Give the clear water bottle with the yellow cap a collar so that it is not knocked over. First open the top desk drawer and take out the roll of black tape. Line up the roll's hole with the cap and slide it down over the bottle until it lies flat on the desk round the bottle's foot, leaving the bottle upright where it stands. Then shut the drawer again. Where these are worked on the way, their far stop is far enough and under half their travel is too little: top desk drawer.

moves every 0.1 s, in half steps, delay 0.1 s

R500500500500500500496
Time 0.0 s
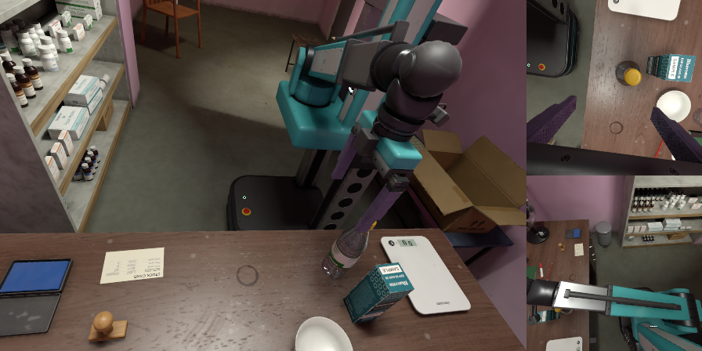C542 R560594347500600500516500401128e560532371

R496502500
R489504503498500499492
R477510506
R463516510497500501497
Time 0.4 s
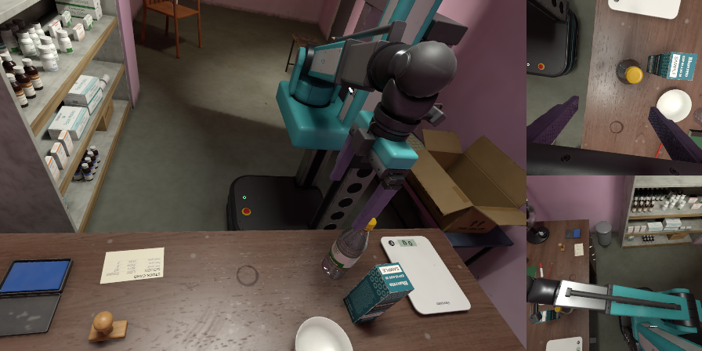C542 R558595348500600499516499401120e559533371

R445524514496500500500
R430532517494500499496
R417538520492500498500
R407540521492500498496
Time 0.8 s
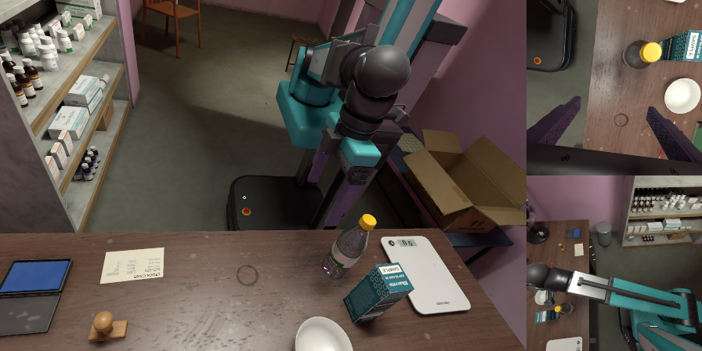C542 R545601351501600496516495401113e550538376

R404542524492500498500
R401542525491500500496
R402542523491500500500
R404542524493500501496
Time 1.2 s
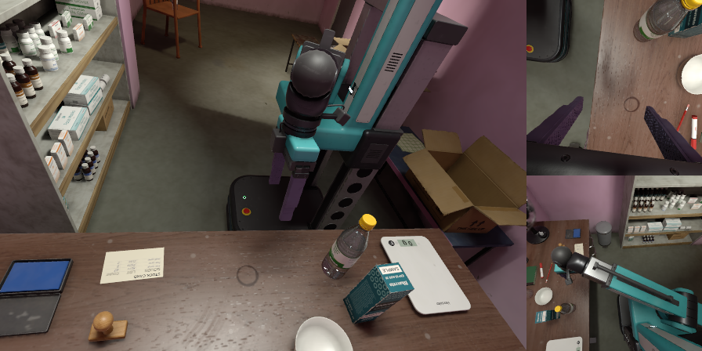C542 R524610356503599489516489402105e532546386

R404544524493502501500
R403544526491502500496
R401542525492500498500
R402542523494500499496
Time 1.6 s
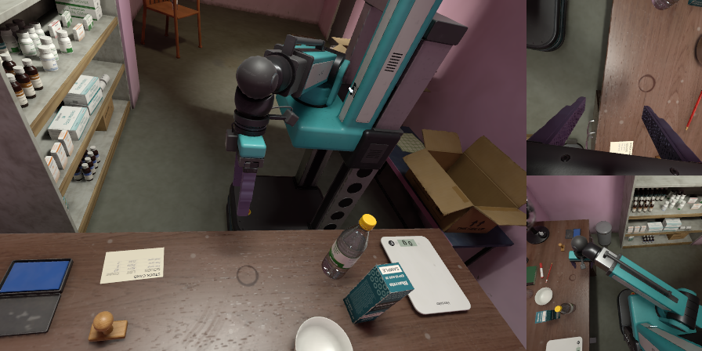C542 R503619361504598483516482403097e514555394

R403542521493500501500
R404542524491500500497
R403542526491500500500
R403544526491502500496
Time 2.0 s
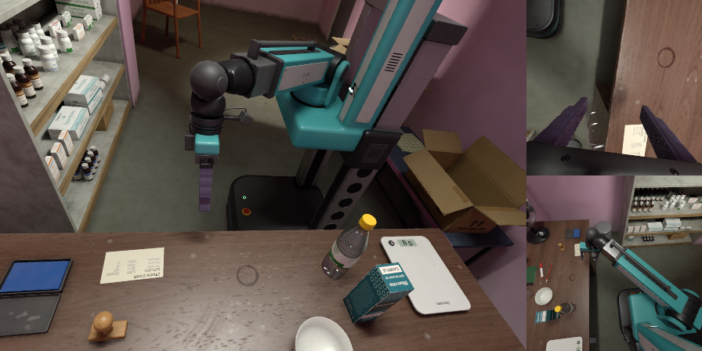C542 R482629366506597477516476404090e495563401

R404542524491502500500
R402542523493500501496
R404542524494500499500
R404542524492500498490
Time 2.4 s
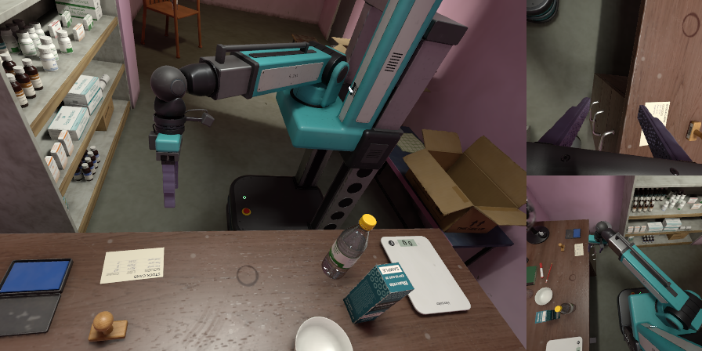C542 R461638371506595471515470406082e476572409

R404542524491500500500
R403542521491502500483
R404544515491502500500
R406546507488500501485
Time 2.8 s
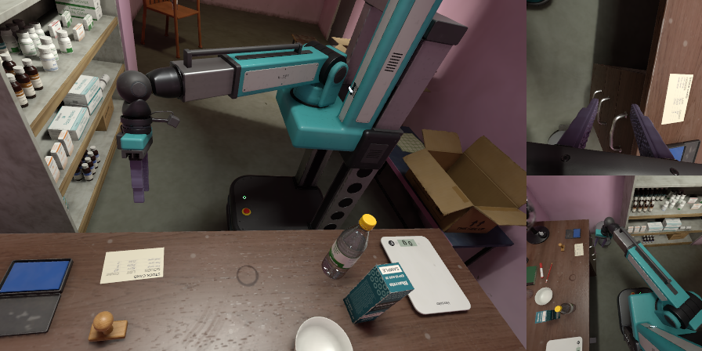C542 R440648376508593464514463408055e457581416

R408546494487500500500
R412546483485500499500
R417546472484500501500
R426542465482500500500
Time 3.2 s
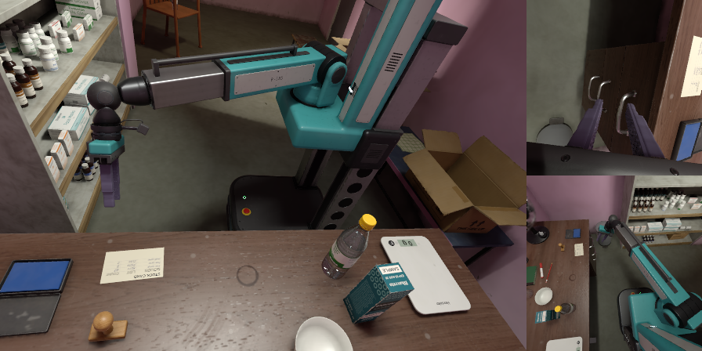C542 R418659373509588453514452413040e433595419

R436536466485500499500
R450530471487500500500
R467522478491500500500
R480512487493500501500
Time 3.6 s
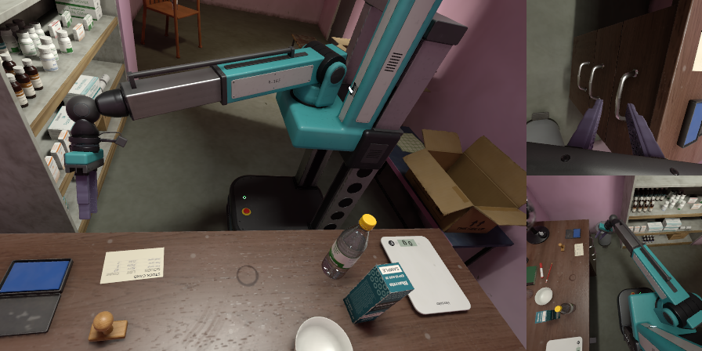C542 R408666367510583445514444418040e423603418

R489504494
R496502498
hold
hold
R500500500500500500494
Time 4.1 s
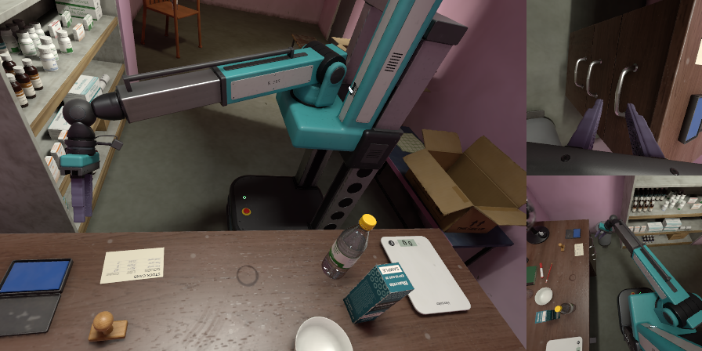C542 R405667366510582443514442419040e420606418

R503506495
R504514488500500500488
R508526477
R511538467
R512544461
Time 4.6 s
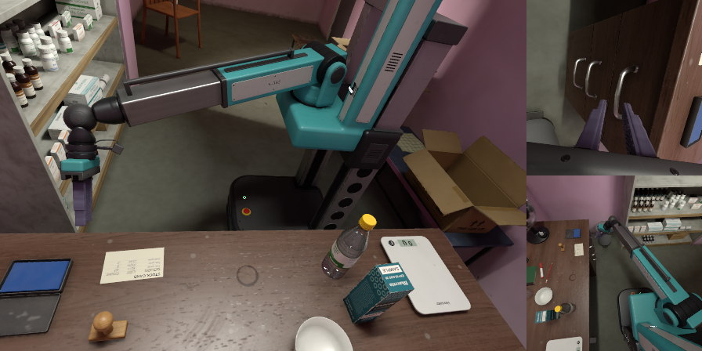C542 R406670363510582443514442419028e421608415

R512546461
R510548464
R509544466
R506538472
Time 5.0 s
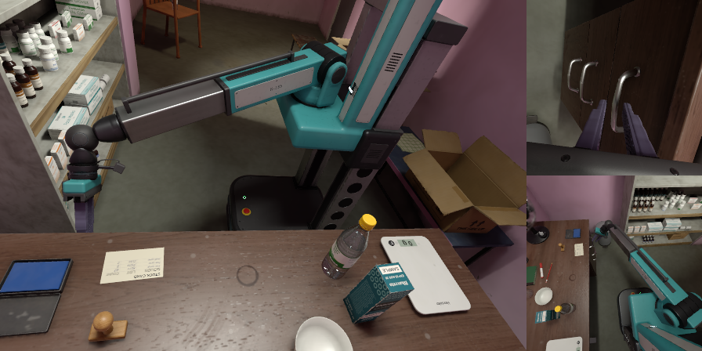C542 R409680355510582443514443419028e422617408

R504530480
R502518488
R501510494
hold
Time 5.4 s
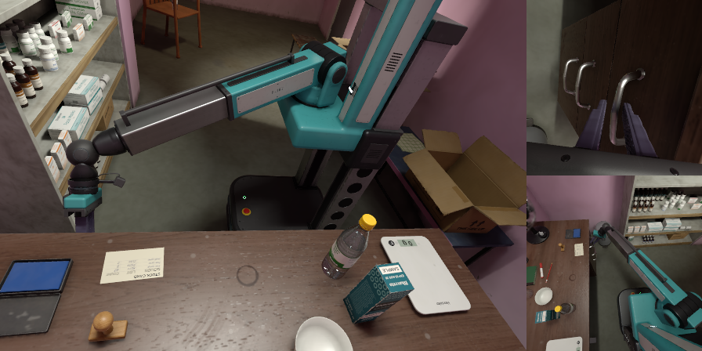C542 R410687350510582443514442419028e423624403

hold
R500500500500500500472
hold
hold
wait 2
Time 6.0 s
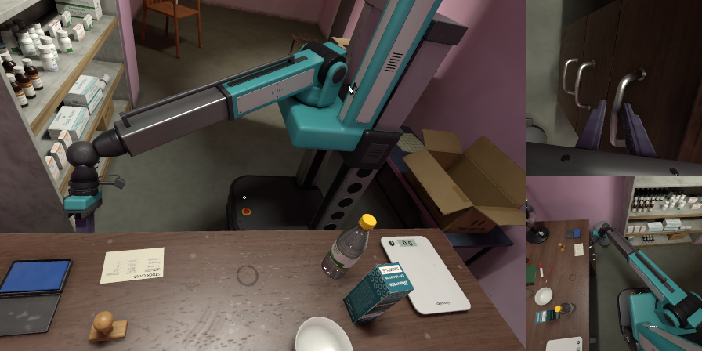C542 R410687350510582443514442419022e423624403

hold
hold
R498502508
R498502517
R495502531
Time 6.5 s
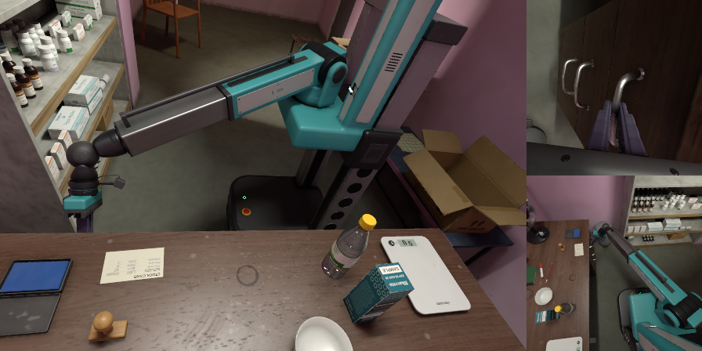C542 R410687349510581443513442420012e423624404

R493502553
R488502578
R486502595
R484502607
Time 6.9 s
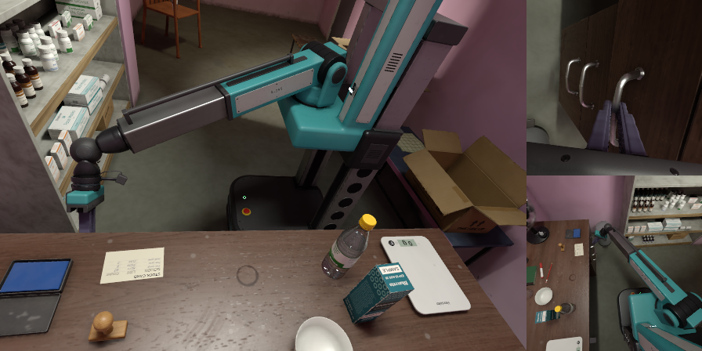C542 R409687355509581442512441420012e423624409

R482502615
R481502621
R482502624
R482502624
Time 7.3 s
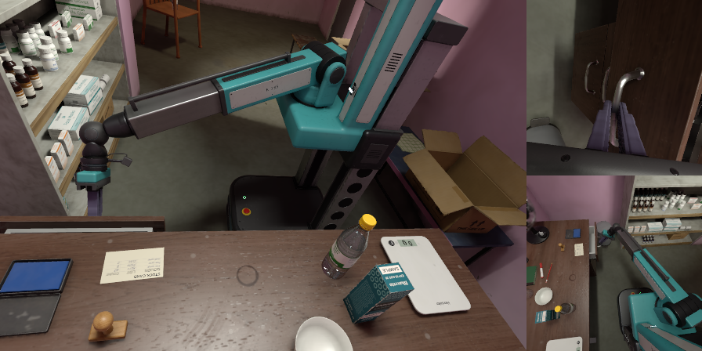C542 R406687375509581442512441420012e420624427

R482502624
R482502624
R484502625
R484502625
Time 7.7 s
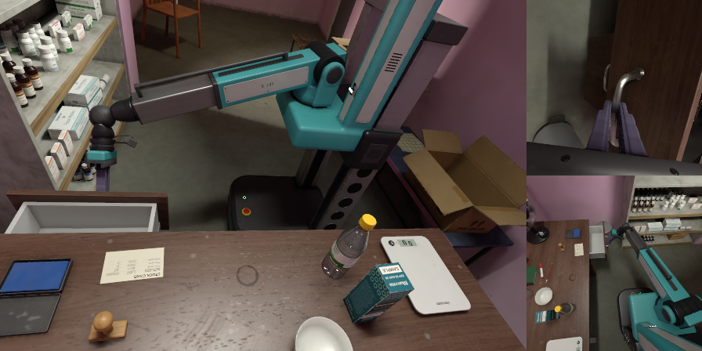C542 R402687399510581442512441420012e417624451

R485502623
R485502623
R484502625
R484502625
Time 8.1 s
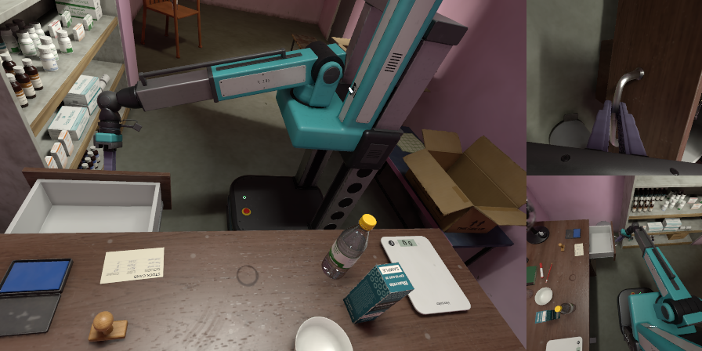C542 R399687418510581442512441420012e415624465

R485502623
R485502623
R486502621
R488502613
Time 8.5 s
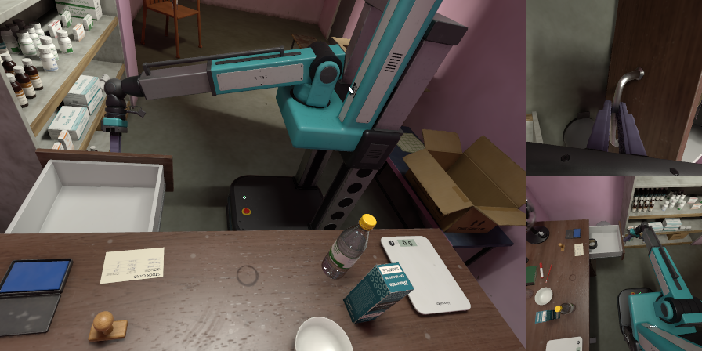C542 R395687440510580441512441420012e412624484

R489502603
R491502590
R493502578
R497502562
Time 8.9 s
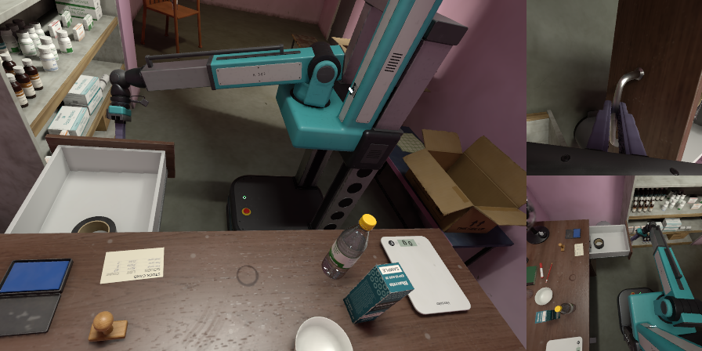C542 R392687458510581441512441420012e409624499

R500502547
R501502537
hold
R503502524
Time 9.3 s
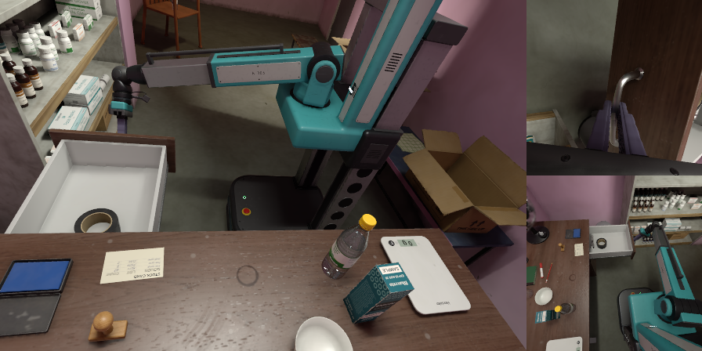C542 R391687464510581442512441420012e408624504

hold
hold
R500500500500500500500
hold
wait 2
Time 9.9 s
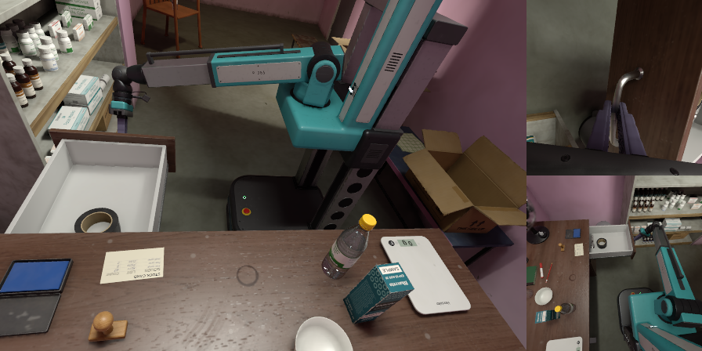C542 R391687464510581441511441420012e408624504

R500500500500498500522
hold
hold
hold
hold
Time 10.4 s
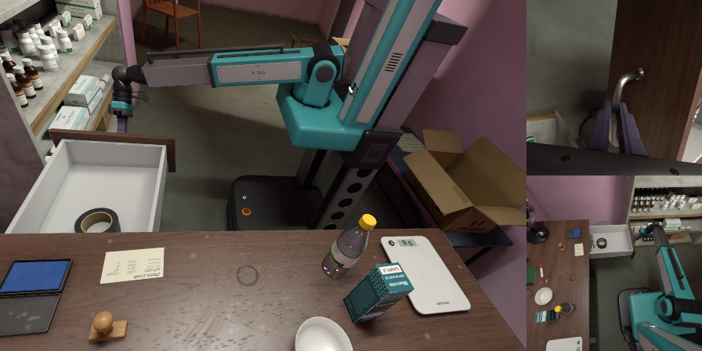C542 R391687464510581442511441420017e408624504

hold
R499498506
R501492519504498502500
R499482527505498503524
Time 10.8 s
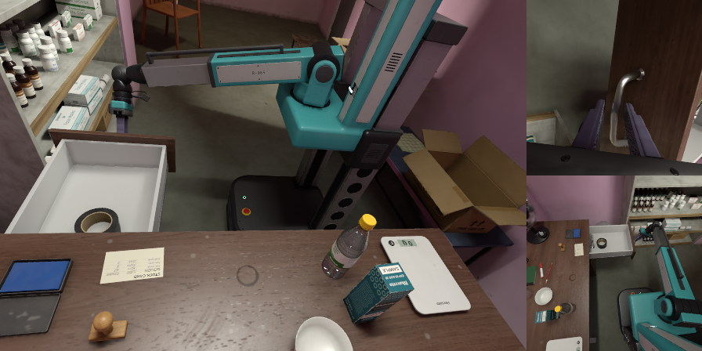C542 R391686466510581442513442420034e408623505

R495466527503500499500
R491448522501506494527
R487430520504512488500
R483416516506516485518
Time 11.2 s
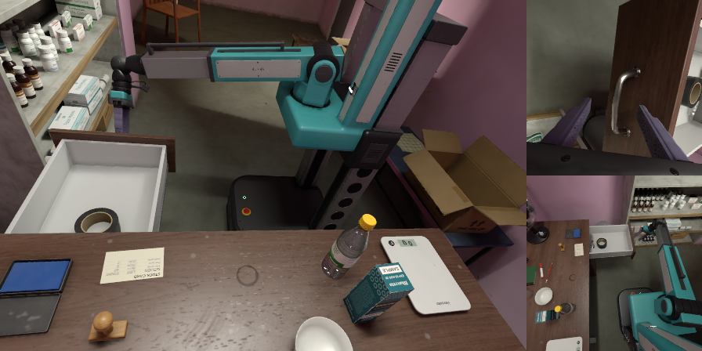C542 R390678471510582444509443419082e407617508

R480412503506520480500
R483416484507526479514
R490426463511528479500
R496436444514526478515
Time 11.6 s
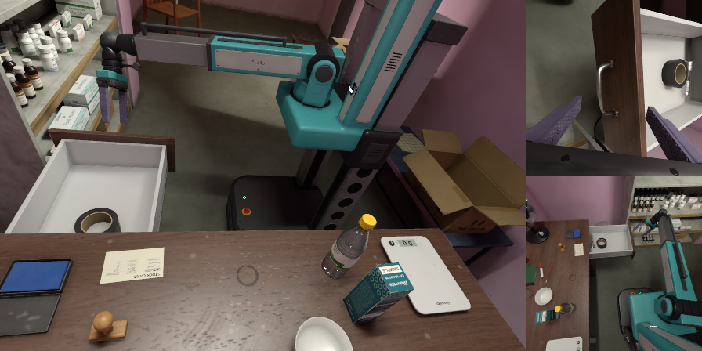C542 R386659470513583446487448416111e402600507

R500448423515526481500
R503458409517526482500
R508468404517526482500
R508478403513524480500
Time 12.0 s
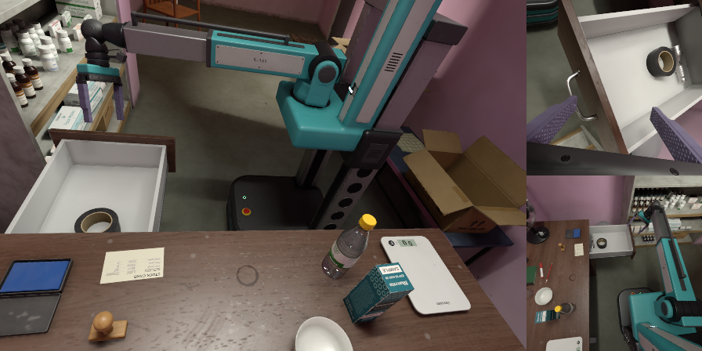C542 R386648452516588454463462415126e400587489

R512498405509522478500
R515516404505520478500
R518534406501518478500
R517548407499516477500
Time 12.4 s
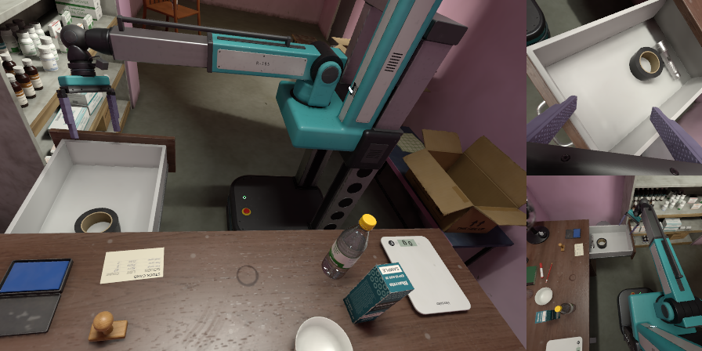C542 R389649431523587457445476420126e398586468

R517556407497514476500
R519560408497512476500
R519558408496512478500
R519558408494514477500
